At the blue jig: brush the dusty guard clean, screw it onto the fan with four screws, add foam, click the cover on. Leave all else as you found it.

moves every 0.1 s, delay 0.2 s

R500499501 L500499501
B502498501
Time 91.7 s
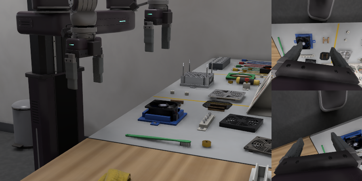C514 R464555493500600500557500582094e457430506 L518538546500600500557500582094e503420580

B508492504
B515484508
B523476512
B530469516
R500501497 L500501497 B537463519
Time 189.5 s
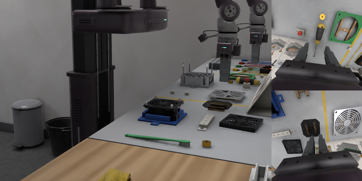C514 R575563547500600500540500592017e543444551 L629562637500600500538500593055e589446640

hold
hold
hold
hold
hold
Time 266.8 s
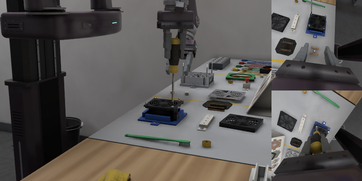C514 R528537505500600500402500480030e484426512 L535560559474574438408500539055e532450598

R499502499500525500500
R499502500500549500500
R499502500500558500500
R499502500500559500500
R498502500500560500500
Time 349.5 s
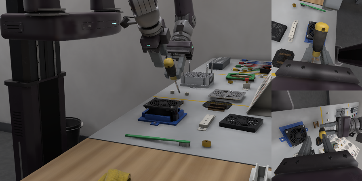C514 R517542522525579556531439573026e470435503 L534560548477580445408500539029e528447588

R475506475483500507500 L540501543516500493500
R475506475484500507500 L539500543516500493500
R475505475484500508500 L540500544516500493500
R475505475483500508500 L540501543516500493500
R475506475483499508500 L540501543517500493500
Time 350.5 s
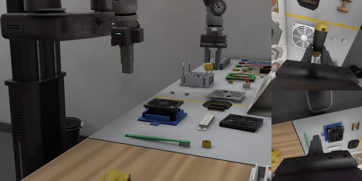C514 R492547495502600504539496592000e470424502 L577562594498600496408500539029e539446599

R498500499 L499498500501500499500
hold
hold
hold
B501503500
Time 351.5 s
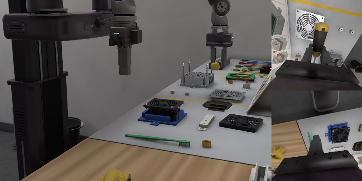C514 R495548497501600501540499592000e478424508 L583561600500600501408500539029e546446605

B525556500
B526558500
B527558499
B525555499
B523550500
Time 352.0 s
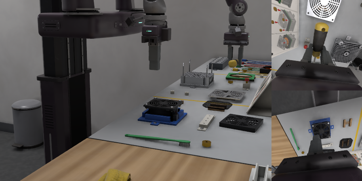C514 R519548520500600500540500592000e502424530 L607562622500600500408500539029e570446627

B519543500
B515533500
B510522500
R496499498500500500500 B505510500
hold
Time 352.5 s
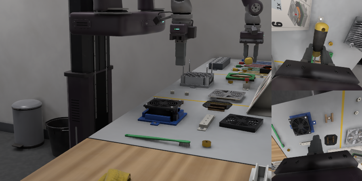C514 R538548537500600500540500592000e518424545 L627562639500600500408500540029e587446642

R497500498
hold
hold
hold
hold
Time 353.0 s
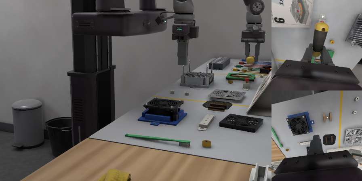C514 R538548537500600500540500592000e519424546 L627562639500600500408500540029e587446642

hold
hold
L500502499500520500500
L503505499500540500500
L505507500501547500500
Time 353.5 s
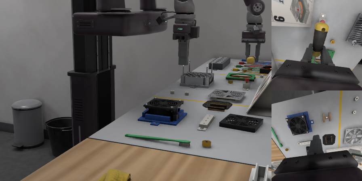C514 R539548537500600500540500592000e519424546 L627562639500600500410500543029e588447643

L505506500501548499500
L504506499500548499500
L503506499500548500500
L503508499501547500500
L504511499501544500500
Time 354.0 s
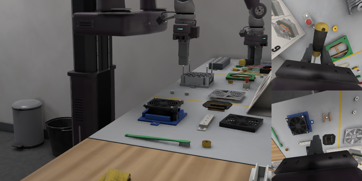C514 R539548537500600500540500592000e519424546 L630566639500600500475500597029e590451642

L503520500500535500500
L503528500500524499500
L501535500500513499500
L500535500
L499526500
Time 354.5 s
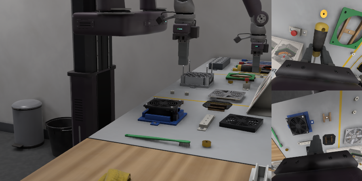C514 R539548537500600500540500592000e519424546 L632578639500600500538500593029e593463642

L499514500500500499526
L499505500
hold
hold
hold
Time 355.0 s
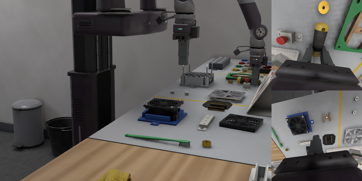C514 R539548537500600500540500592000e519424546 L632588639500600500540500592029e595470642

hold
hold
hold
L499496500
L498481500
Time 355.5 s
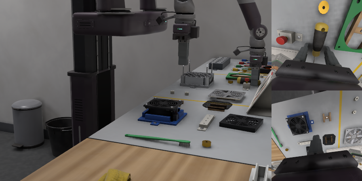C514 R539548537500600500540500592000e519424546 L632588639500600500540500592055e595470642

L498464500
L498455500
L497455498500500501539
L493462487
L488472474500501500500
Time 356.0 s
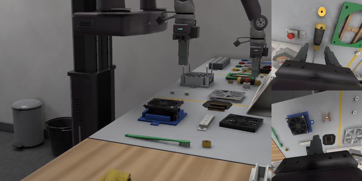C514 R539548537500600500540500592000e519424546 L632573639501600500540499592056e591455642

L482485462500502500500
L478496454500503501500
L477501451500503501500
L477502451499503500500
L477502451499503500500
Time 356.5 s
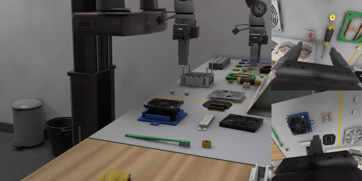C514 R539548537500600500540500592000e519424546 L624564621500600501543499590094e585448629

L477502451
L477502450499502500500
L478501453499503500500
L486500470
hold
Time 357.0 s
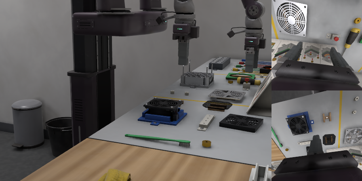C514 R539548537500600500540500592000e519424546 L612565595501600501547499588094e578448612

hold
hold
hold
hold
L500500501
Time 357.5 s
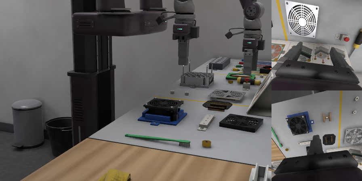C514 R539548537500600500540500592000e519424546 L610565590501600500548500588094e577449611

L500500501
hold
hold
B499497500
B495489500
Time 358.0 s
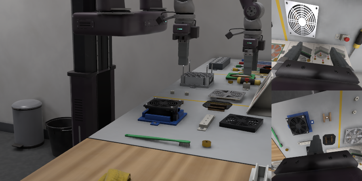C514 R539548537500600500540500592000e519424546 L611565590501600500548500588094e577449611

B489478500
B484466500
B480456500
B476449500
B474444500
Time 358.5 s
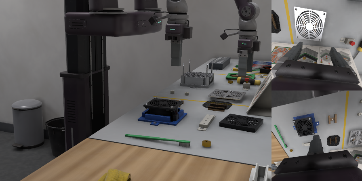C514 R528548528500600500540500592000e508424536 L599565581500600500548500588094e565449601

B473442500
B473442500
B475445500
B477451500
B481459500
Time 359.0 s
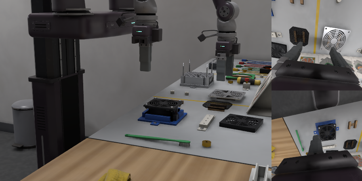C514 R502548505500600500540500592000e483424514 L574565558501600500548500588094e541449579

B486469499
B491480500
hold
hold
hold
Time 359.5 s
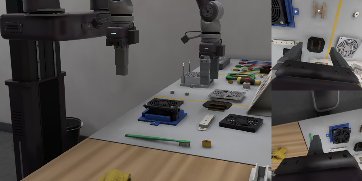C514 R490548494500600500540500592000e471424503 L562565547501600500548499588094e529449568

hold
hold
hold
hold
hold
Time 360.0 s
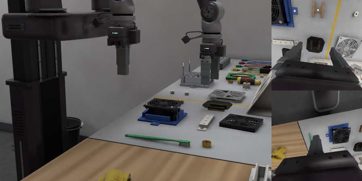C514 R491548495500600500540500592000e471424503 L562565547501600500548500588094e529449569

hold
hold
hold
hold
hold
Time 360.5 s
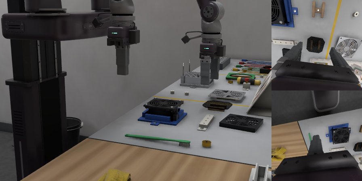C514 R491548495500600500540500592000e471424503 L563565548501600500548500588094e529449568

hold
L505511497
L510524494
L512529492500501500500
L513528492
L510525494
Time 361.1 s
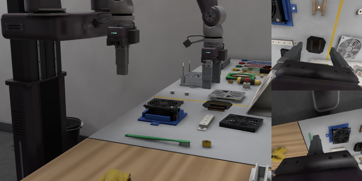C514 R491548495500600500540500592000e471424503 L565572546500600500548500588094e532458566

L505522497
L502519499
L500516500
L500509500
L500503500
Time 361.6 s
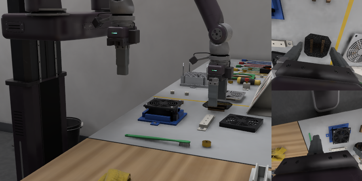C514 R491548495500600500540500592000e471424503 L569585543500600500549500587094e535470565

hold
L499499501500500500486
hold
hold
hold
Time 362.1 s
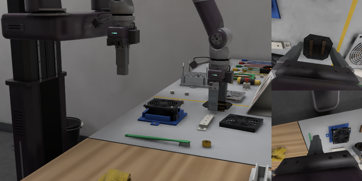C514 R491548495500600500540500592000e471424503 L569587543500600500549500587087e535471565

hold
hold
L499497500
L499486500
L499484501
hold
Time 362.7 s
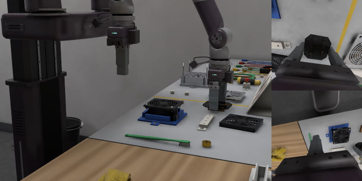C514 R491548495500600500540500592000e471424503 L569586543500600500549500587080e534469565

hold
hold
L488487495
L476476489
L467474484
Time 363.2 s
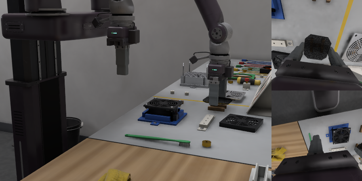C514 R491548495500600500540500592000e471424503 L569582543500600500548500587080e533465565

L463479482500499500500
L459488480500497501500
L456496479500497501500
L455499478500497501500
L454499477499497501500
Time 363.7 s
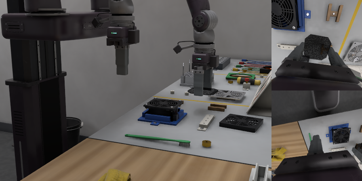C514 R490548495500600500540500592000e471424503 L550572534501600500546499589080e521454557

L453499477499496501500
L455500478
L462505482500497500500
L471509487
L484510493499499501500
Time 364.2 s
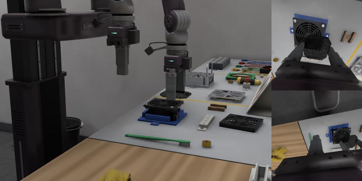C514 R490548495500600500540500592000e471424503 L527572522500600500541499591080e508452547

L494508498499500501514
L499504500
hold
hold
L500497501
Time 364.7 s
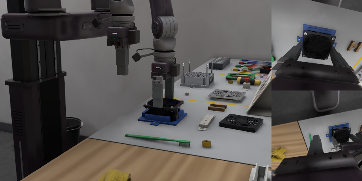C514 R491548495500600500540500592000e471424503 L521577519500600500540500592094e506455545

L500487501
L499476503500500500460
L498471511500500500460
L498472522500500500460
L498475533500500500460
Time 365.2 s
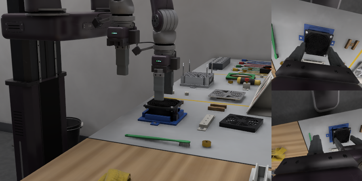C514 R491548494500600500540500592000e471424503 L521568520500600500540500592054e504448548

L498479540500500500464
L497481544
L497481545
L497481545
L497481545
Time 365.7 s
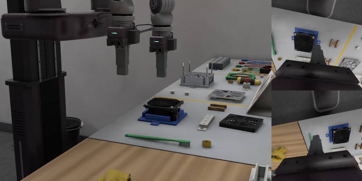C514 R491548495500600500540500592000e471424503 L520557540500600499540501592000e504433561

L496481544
L497482541
L498489527
hold
hold
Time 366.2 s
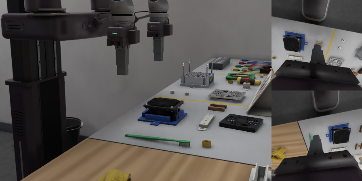C514 R491548495500600500540500592000e471424503 L519548560500600499540501592000e503423575

hold
hold
L499499501
hold
hold
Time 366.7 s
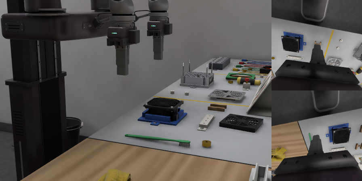C514 R491548495500600500540500592000e471424503 L519548560500600500540500592000e503423575

B501500500
B509496501
B522490502
B534485503
B538483503
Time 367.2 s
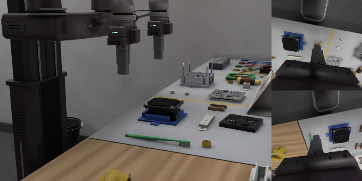C514 R493547493501600499539500592000e475424500 L521547559501600499540501592000e506423572

B533485503
B519491502
hold
hold
hold
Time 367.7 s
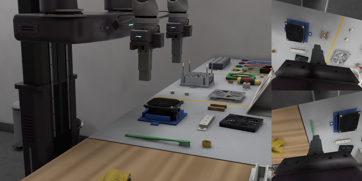C514 R505548480500600500539500592000e485424490 L533548546500600500539500592000e516423562

hold
hold
hold
hold
hold
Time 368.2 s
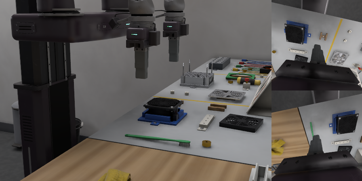C514 R504548481500600500539500592000e485424490 L532548547500600500539500592000e516423562

R501499503 L501500500
R520505504500502500500 L517505490500502500500
R540511505500503500500 L534510480500503500500
R550513506500504500500 L543513476500504500500
R551513507500504500500 L544513475500504500500
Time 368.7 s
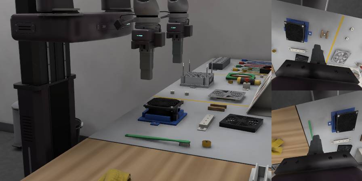C514 R512550483500600500541500591000e490427491 L539550543500600500541500591000e520427560

R550512508500504499500 L542512476500504499500
R549512509500504499500 L541511476499504499500
R549512509500504499500 L541511475499504499500
R550513508500504498500 L542512475499504499500
R550513507500504498500 L542513475500504499500
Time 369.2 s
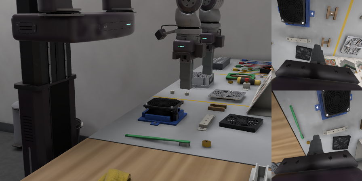C514 R539557487499600500548501588000e505440494 L562557530499600500548501588000e533440553

R549514507500503499500 L541514476500503499500
R542519503500502499500 L535519480499502499500
R533525499500502499500 L528524485499502499500
R525529496 L523528488
R519529494 L518528491
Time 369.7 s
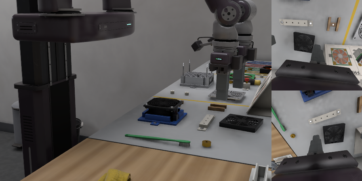C514 R563567488499600500552501585000e517457496 L582567519499600500553501585000e542459548

R510519496 L509518495
hold
R499499500 L499498500
hold
hold
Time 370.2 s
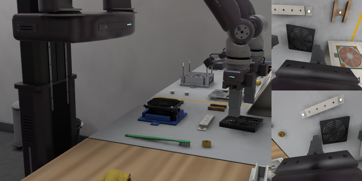C514 R568575487500600500553500585000e520468495 L587575516500600500553500585000e545470547

hold
hold
hold
hold
hold
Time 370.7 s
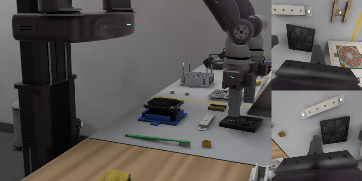C514 R569575487500600500553500585000e520468495 L587575516500600500553500585000e545470547

hold
R501511502 L498510501
R502522504 L497519501
R501523504 L497522501
R501516502 L498518500
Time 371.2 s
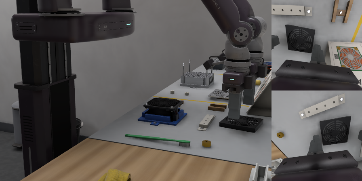C514 R569580487500600500553500585000e521472495 L586580517500600500553500585000e545473547

R499508501 L497514500
R499502501 L498510500
R500499503 L497506498
R501499504 L497501496
R502499505 L497499496
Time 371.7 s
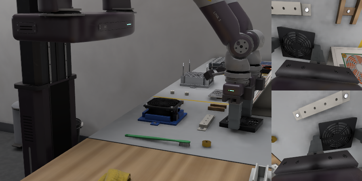C514 R570585488500600500553500585000e522477496 L586587516500600500553500585000e545480546

R502499505 L497499497
L496499496
R502497504501500499500 L496496496
R500483505 L494483497
R498468506 L492468499
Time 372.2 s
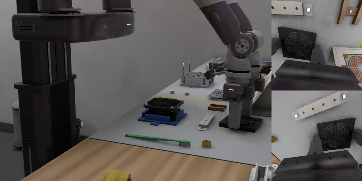C514 R570585489499600499553502585000e522477496 L585587516500600501553499585000e545480545

R496459507 L490460500
R494459508 L488460500
R488462509 L482463502
R481468510502499499500 L474468504499499501500
R472477512502497499500 L464478506499497501500
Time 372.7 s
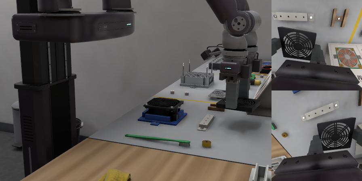C514 R566567491500600498553501585000e518458497 L581569517501600500553499585000e541460547

R466486513502496500500 L457488508499497501500
R462493514501496500500 L454495509499497501500
R462497515501497499500 L453498509499497501500
R462498515501497499500 L453499509499496501500
R462498514501496499500 L453499509498496501500
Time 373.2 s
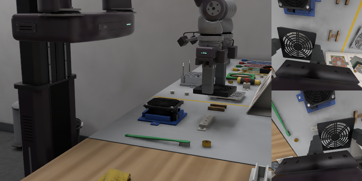C514 R547561496500600499548501588000e510445500 L561563523501600501548499588000e532446547

R462498514502496499500 L453499509498497501500
R462499514502497500500 L454499509499497501500
R464501514501497500500 L457501508499497501500
R468506513501497499500 L461506507499497501500
R481514509501498499500 L475514503
